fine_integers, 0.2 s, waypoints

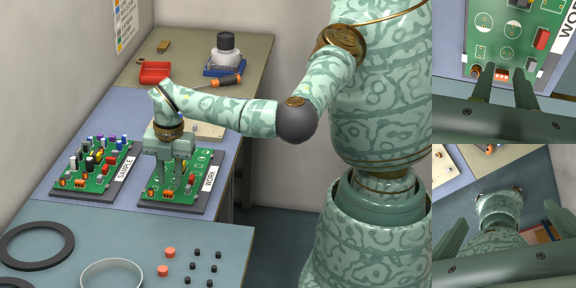R 402 -129 301, 0 0 -100, 0 -100 0, 110. L 408 546 41, 1 0 -100, -98 -21 -1, 28. Base. Camera -228 1787 953, 33 -80 -51, -92 -39 1
40161,-12885,30104,31409,4,-27,11000,40832,54569,4070,-24371,19776,-67,2794,0,0,0

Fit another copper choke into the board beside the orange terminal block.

40181,-12922,30088,31415,5,-19,11000,41809,50314,5414,-24377,19786,-41,2794,6,-5,1
